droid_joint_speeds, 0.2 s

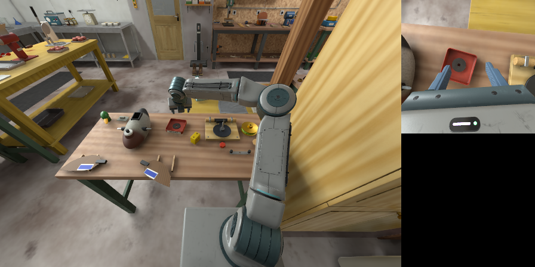R joints 21 53 84 96 -81 67 -114, 623 270 138, 48 10 -87, 19 -98 -1, 72. Torso joints 438. Camera 15 157 601, 68 0 -73, 1 -100 0

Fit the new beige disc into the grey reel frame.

[0.63, -0.22, 0.22, 0.50, 0.08, -0.01, 0.37, 0.35, -0.001]
